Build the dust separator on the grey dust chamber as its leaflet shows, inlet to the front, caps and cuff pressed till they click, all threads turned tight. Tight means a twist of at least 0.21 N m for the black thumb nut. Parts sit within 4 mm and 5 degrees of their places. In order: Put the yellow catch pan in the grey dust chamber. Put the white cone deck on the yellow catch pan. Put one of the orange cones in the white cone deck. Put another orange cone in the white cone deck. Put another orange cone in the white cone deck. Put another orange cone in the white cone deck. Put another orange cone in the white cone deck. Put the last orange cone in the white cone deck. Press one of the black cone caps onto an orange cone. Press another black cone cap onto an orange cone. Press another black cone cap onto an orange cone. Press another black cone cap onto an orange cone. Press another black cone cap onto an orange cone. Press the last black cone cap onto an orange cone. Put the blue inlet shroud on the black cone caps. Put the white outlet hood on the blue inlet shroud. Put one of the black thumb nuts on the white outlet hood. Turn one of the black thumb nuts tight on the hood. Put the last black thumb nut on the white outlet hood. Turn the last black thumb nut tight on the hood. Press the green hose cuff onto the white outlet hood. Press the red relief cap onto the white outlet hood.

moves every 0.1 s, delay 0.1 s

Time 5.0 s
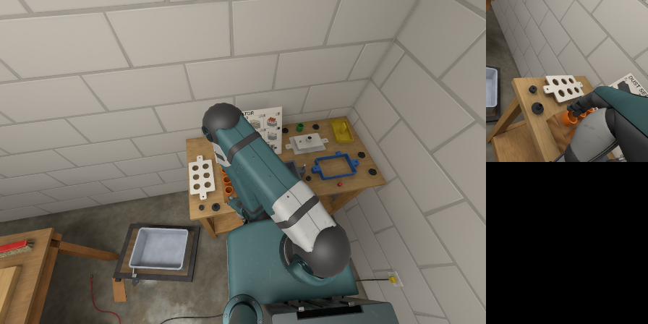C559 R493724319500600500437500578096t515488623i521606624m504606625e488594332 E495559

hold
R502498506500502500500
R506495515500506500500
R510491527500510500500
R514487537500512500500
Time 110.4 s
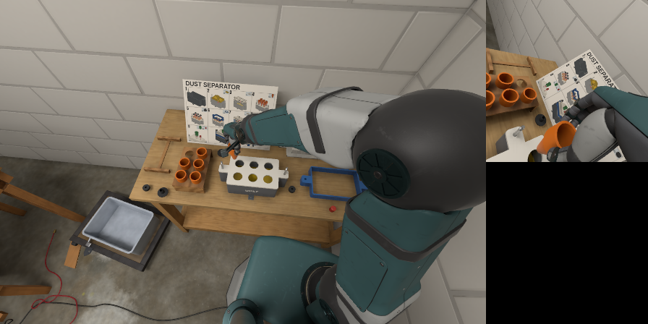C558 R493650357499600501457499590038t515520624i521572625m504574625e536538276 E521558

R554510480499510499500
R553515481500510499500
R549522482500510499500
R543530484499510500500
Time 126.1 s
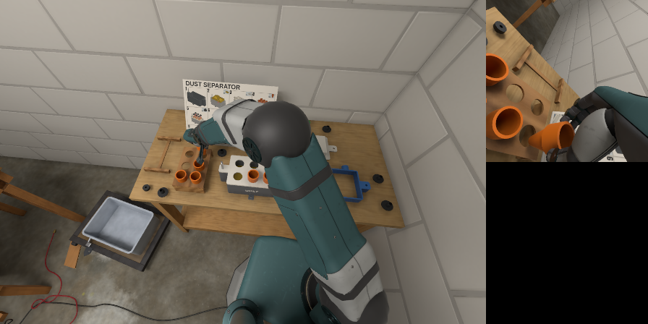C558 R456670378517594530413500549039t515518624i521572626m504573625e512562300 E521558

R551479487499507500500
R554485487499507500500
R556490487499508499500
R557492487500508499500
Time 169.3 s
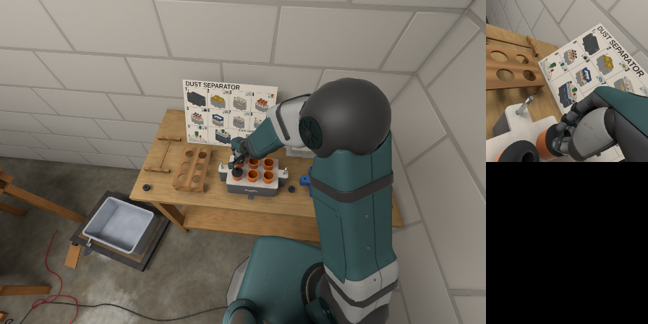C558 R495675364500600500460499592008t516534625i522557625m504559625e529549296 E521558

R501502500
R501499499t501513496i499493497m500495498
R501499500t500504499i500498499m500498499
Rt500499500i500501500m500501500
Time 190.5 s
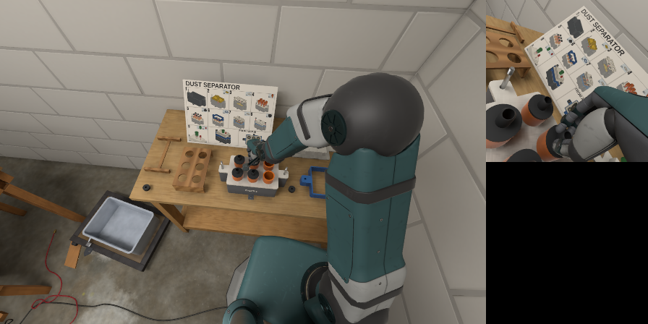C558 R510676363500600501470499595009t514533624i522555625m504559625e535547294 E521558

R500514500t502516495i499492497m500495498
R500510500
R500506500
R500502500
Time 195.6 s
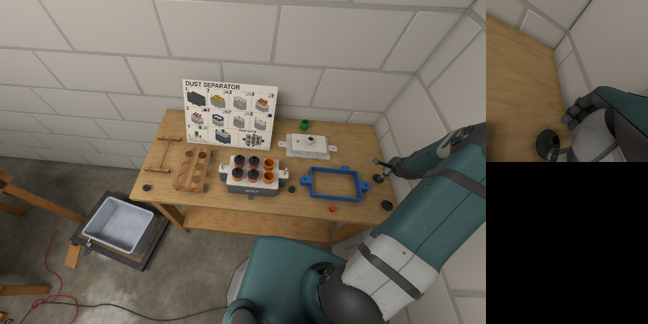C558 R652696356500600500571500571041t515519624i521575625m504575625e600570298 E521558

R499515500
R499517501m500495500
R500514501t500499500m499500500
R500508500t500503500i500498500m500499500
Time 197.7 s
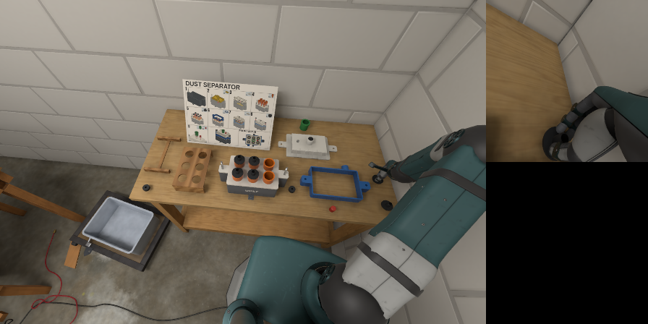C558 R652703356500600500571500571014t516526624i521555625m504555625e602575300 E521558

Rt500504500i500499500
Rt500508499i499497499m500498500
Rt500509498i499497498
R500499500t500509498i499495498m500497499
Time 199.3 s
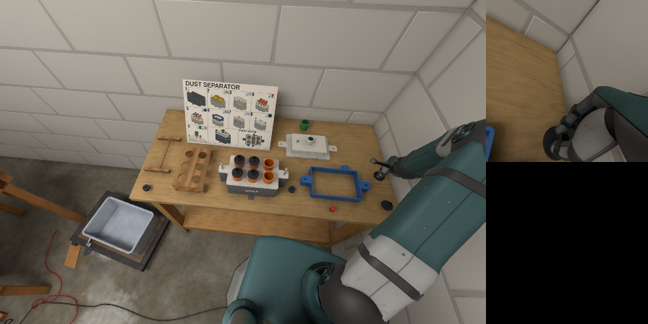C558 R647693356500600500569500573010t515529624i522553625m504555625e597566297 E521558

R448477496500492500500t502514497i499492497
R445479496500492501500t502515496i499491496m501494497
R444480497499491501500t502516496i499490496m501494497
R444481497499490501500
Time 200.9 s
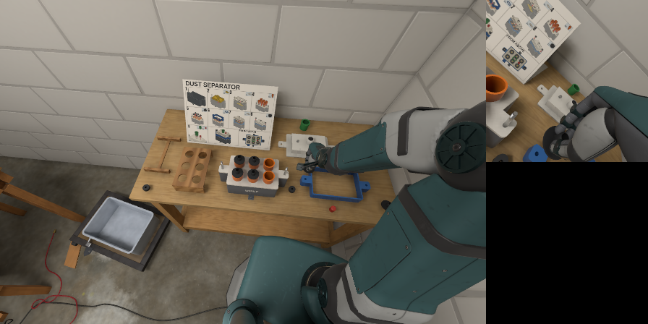C558 R558663348501600500511500599009t516530624i522553625m504554625e553536273 E521558

R438497496500483501500
R441505496500484501500
R446513496500486501500
R462521498499491501500
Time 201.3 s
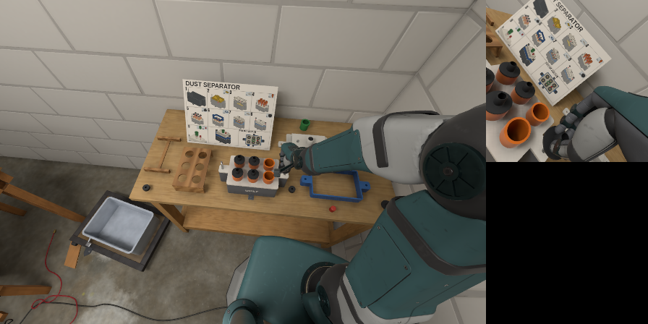C558 R535662347501600500487500599009t516530624i522553625m504554625e547535271 E521558

R478524499500495501500
R489523499500498501500
R495519499t500511497i499494497m500495497
R498511500
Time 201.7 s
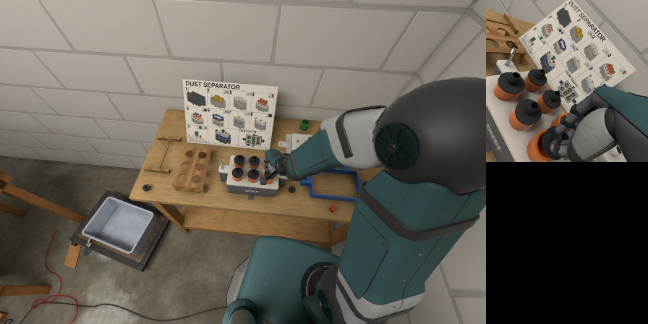C558 R525671346500600500478500598009t516530624i522553625m504554625e543539281 E521558

hold
Ri499493498
hold
hold
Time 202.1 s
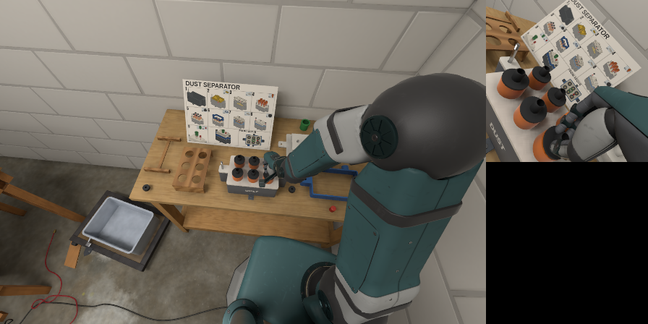C558 R524674346500600500478500598009t516530624i522554625m504554625e542541284 E521558

R500505500
R500510499
R500513499
R500515499t500513496
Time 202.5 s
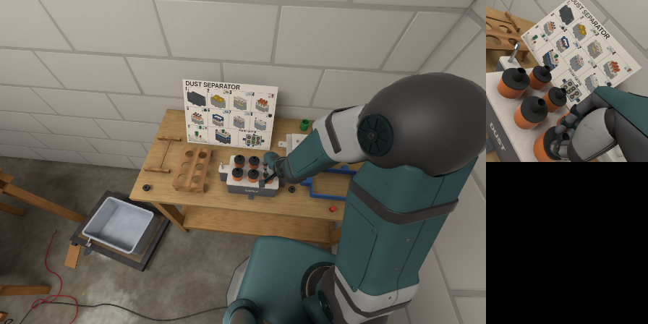C558 R524675346500600500478499598009t516530624i522553625m504554624e542541286 E521558

R501515499t500515496i499492497m500496499
R501514499t501516496i498491496
R501510499
R501506499
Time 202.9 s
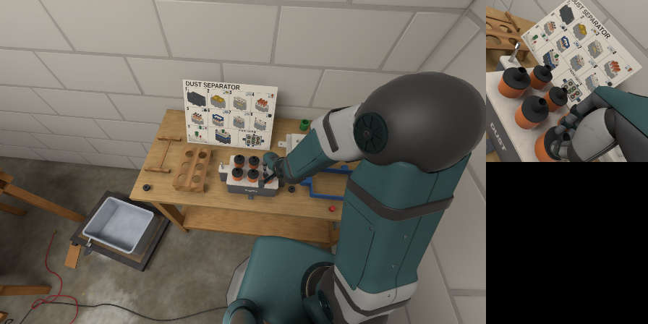C558 R524676347500600500478500598009t516529624i522552625m504554624e541542287 E521558

R502503500
R502500499t501512497i500493497m501496499
R502499499t500504499i500497499m500499499
Rt500499500i500501500m500501500
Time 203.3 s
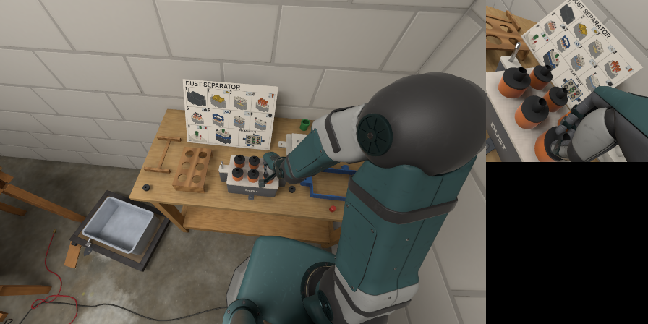C558 R524675346500600500478500598009t516530624i521553625m503554625e542541285 E521558

Rt500496500i499503500m500503500
Rt500495500i500505500m500505500
R500501500t500494500i500513500m500511500
Rt500497500
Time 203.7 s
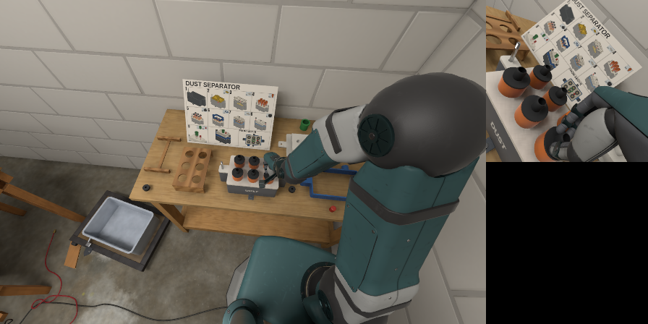C558 R524675346500600500478500598015t516526624i520556625m503557625e542541285 E521558

Rt500503500i500507500m501506500
hold
hold
R500489500t500493500i500509500m500509500
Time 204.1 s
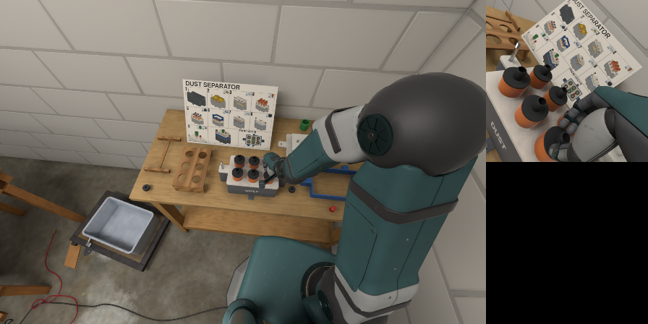C558 R524675346500600500478500598025t516526624i521566625m504566625e542541285 E521558

R503479500500501500500
R516473500500504500500
R532476501500509500500
R546485503500513500500
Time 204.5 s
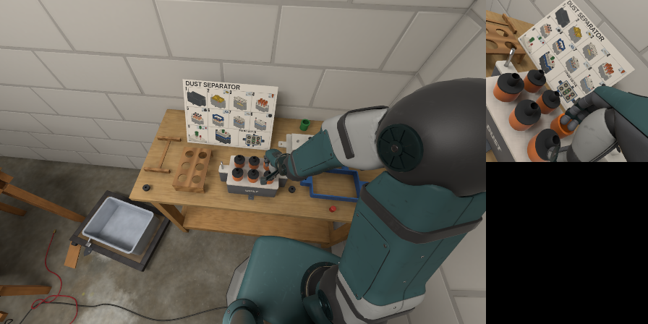C558 R527668346500600500481500598039t515520624i521574625m504574625e544538278 E521558

R555494503500515500500
R559502502500516499500
R560505502500517499500
R561508501500517499500
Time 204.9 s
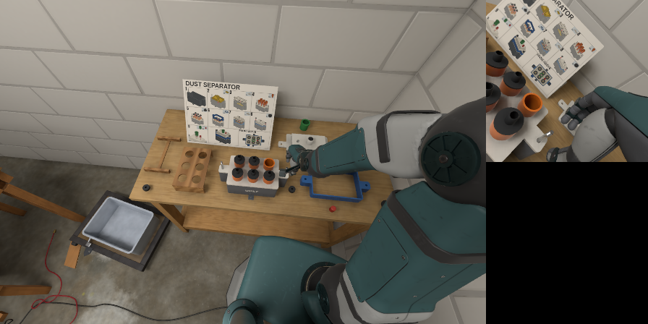C558 R547664347499600500501500600041t515519624i521575625m504575625e550536273 E521558

R561509500500516499500
R561510499500516499500
R561510497500516499500
R561510495500516499500
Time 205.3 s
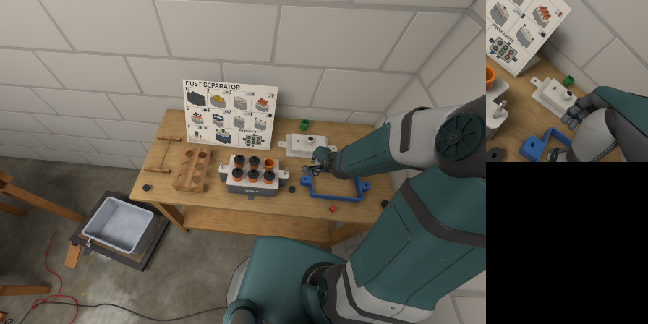C558 R570668347499600500524500597041t515519624i521575625m504575625e557538277 E521558

R561510492500515499500
R561510490500515499500
R560510488500515499500
R559511485500515499500
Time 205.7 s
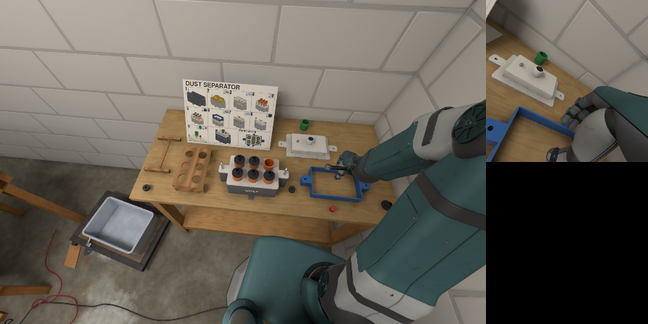C558 R593672345499600500545500589041t515519624i521575625m504575625e566541281 E521558

R558511483500514499500
R558511480500514499500
R557511479500514499500
R556512477500513499500
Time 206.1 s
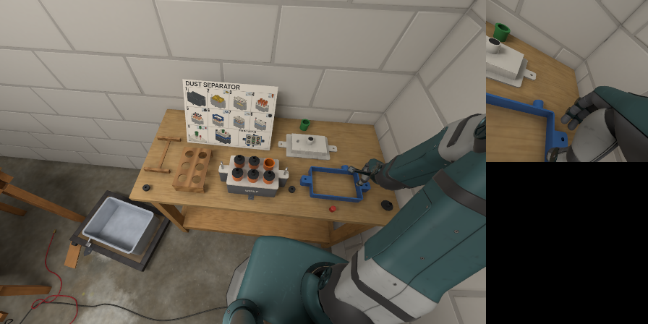C558 R616676339499600500562500579041t515519624i521575625m504575625e577544283 E521558

R555514477500513499500
R553517477500512499500
R551522478500511499500
R542527481500509499500
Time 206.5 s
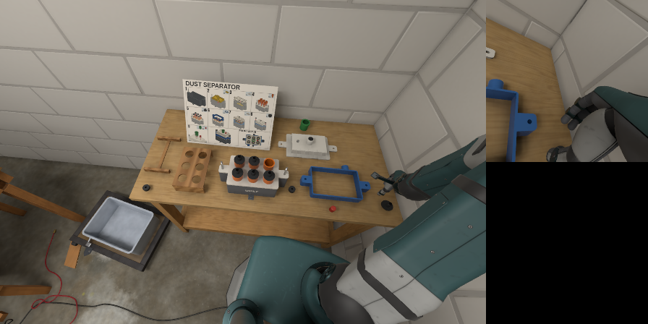C558 R637682330500600500575500566041t515519624i521575625m504575625e589550282 E521558

R531531486500506500500
R517528492
R507522496500501499500
R502512498
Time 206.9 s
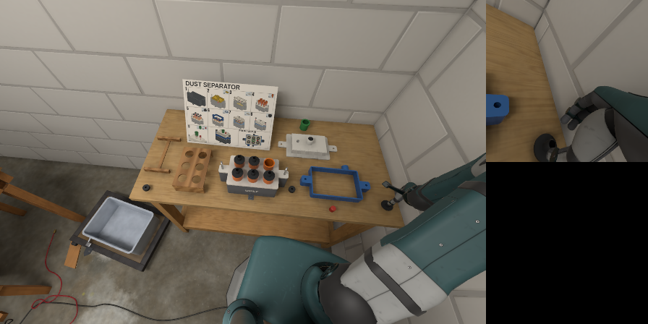C558 R650693325499600500581501558041t515519624i521575625m504575625e601559285 E521558

R501505498
R501501499500500500500
hold
hold
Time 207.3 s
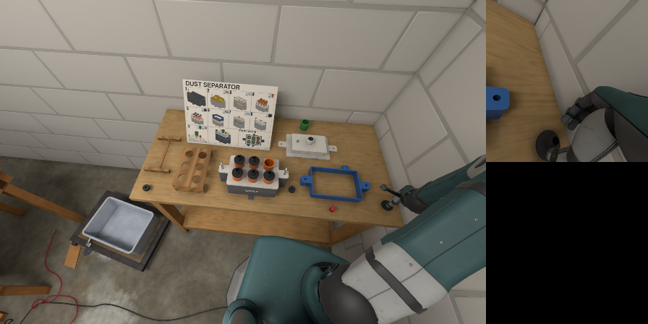C558 R651696325500600500581500558041t515519624i521575625m504575625e603562286 E521558

R499507500t500506500i500495500m500496500
R499515500
R500517500m500496500
R500514500t500501500i500499500m500500501
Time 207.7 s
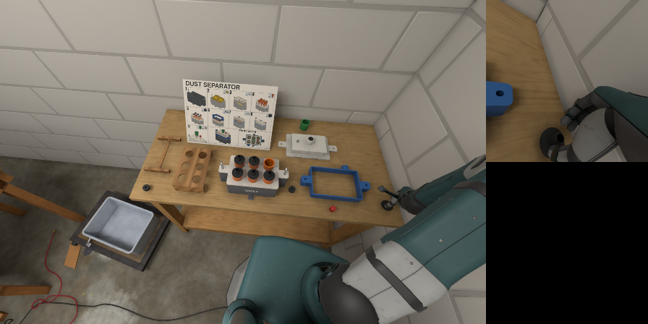C558 R650700325500600500581500558033t516524624i521571625m504572625e604564287 E521558

Rt500506499i500496499m500499500
R500502500t500502500i500498500
Rt500507498i500495499m500497499
Rt499502500i500497500m500495500
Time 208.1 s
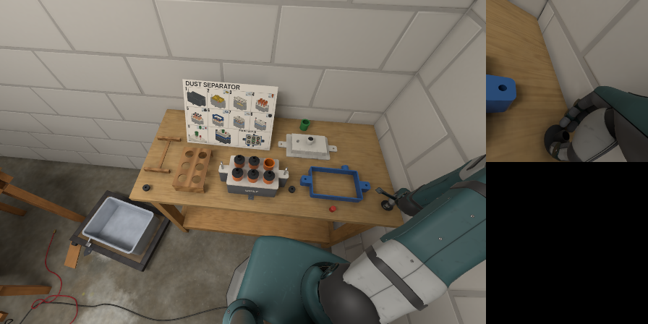C558 R651703325500600500581500558027t516527624i521568625m504571625e606567288 E521558

Rt499502500i500497500
Ri500498501m500496501
Rt500502501i500497501m500496501
Ri500496500m500495500
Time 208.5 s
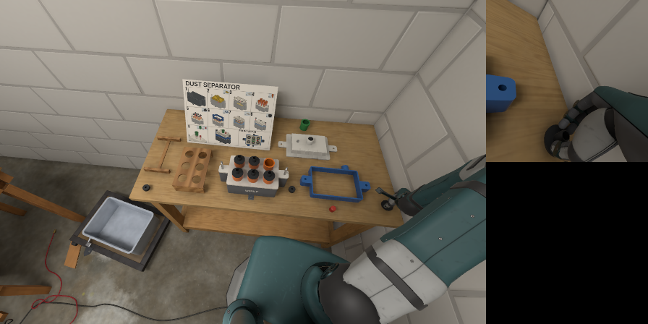C558 R651703325500600500581500558020t515530624i521565625m504566625e606567288 E521558

Rt500503501i500495500m500494500
Rt500504500i500494500m500494500
Rt500505500m500495500
Rt500501500m500499500
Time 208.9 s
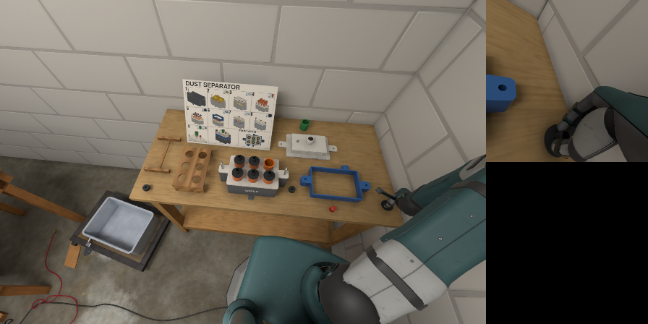C558 R651703325500600500581500558013t515532625i521560626m504560626e606567288 E521558

Rt500507498i500496499m500498499
Rt501513496i500493497m500496498
Rt501516494i500492496m500495497
R500497500t501512496i500494497
R500490500
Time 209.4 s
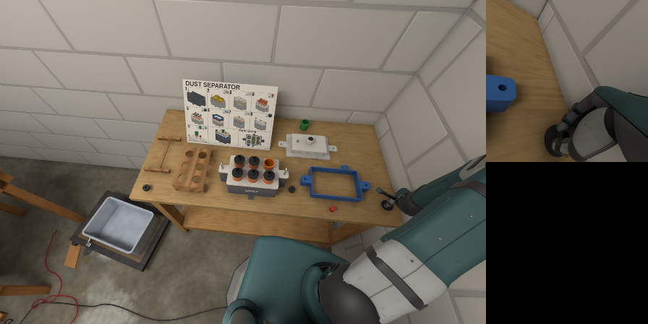C558 R651703325500600500581500558010t515534624i521558625m504559626e606567288 E521558

R500488500
Rt500510497i499493498
hold
R500500500
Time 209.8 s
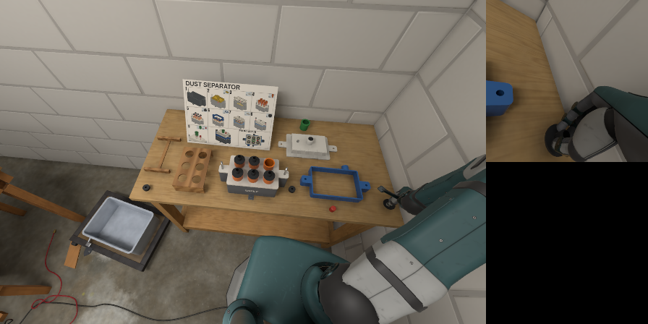C558 R651699325500600500581500558010t515534624i521558625m504559625e604564287 E521558

hold
R497494501500499500500
R493486502
R482478505500497500500
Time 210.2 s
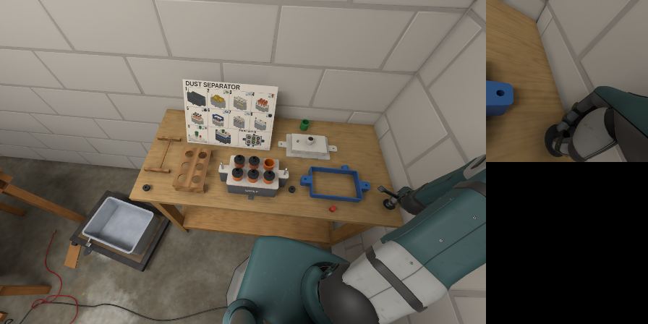C558 R650699325500600500581500559010t515534624i521558625m504559625e604564287 E521558

R469474508500494500500
R458473512500491500500
R452475514500490500500t500512496i500492497
R448478515500489501500t501514496i500491497m501495498
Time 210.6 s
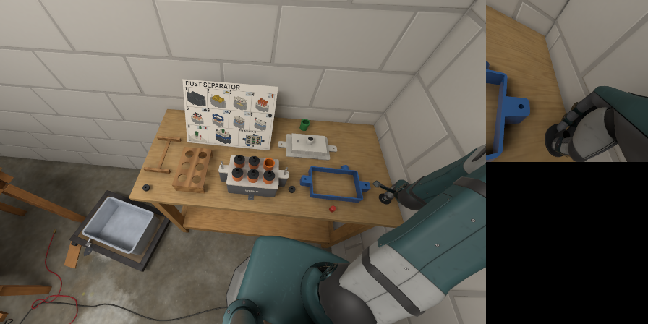C558 R639689328501600500576499565010t515534624i521558625m504559625e594554285 E521558

R446480516500488501500t501515495i499490497m501494498
R445481517500487501500
R444482518500486501500
R443483518500485501500
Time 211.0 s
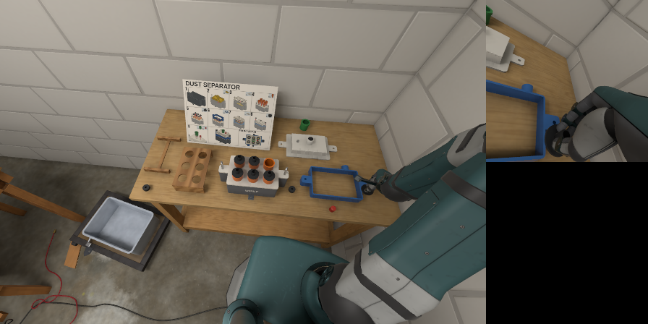C558 R618680333501600500564500577009t515534624i521558625m504559626e580546283 E521558

R443483518500485501500
R443484517500485501500
R442485517500484501500
R442485518500484501500
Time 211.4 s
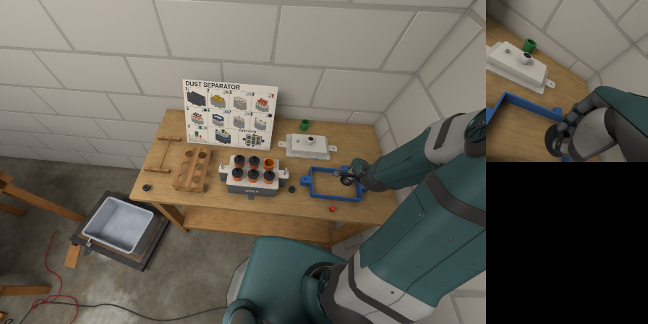C558 R596673340501600500547500588009t515534624i521558626m504559626e568540280 E521558

R441485518500484501500
R441485517500484501500
R440486517500484501500
R440487518500484501500
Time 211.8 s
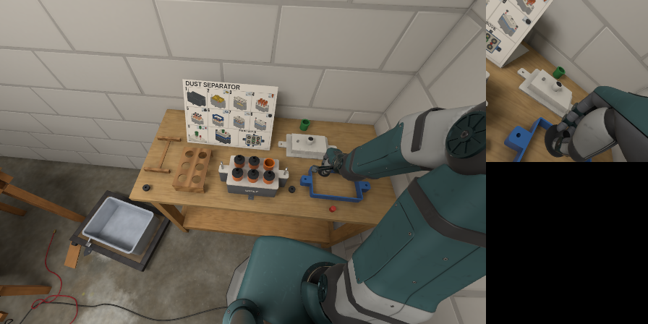C558 R573667346501600500525500597009t515534624i521558626m504559626e558537276 E521558

R440489517500484501500
R439491517500484501500
R439494517500485501500
R440500516501486501500
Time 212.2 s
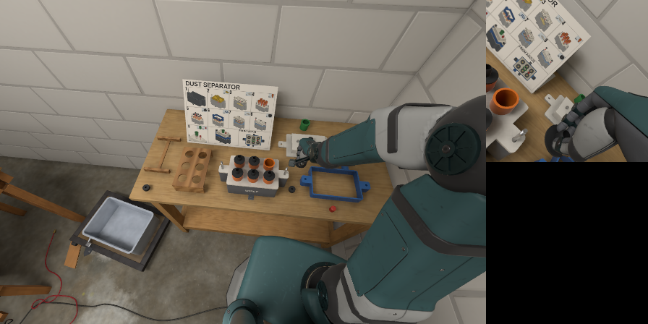C558 R550662353501600499503501600009t515534624i521558626m504559626e551536275 E521558

R443509515501487501500
R455517511500490501500
R471523507500494501500
R485524503500497501500
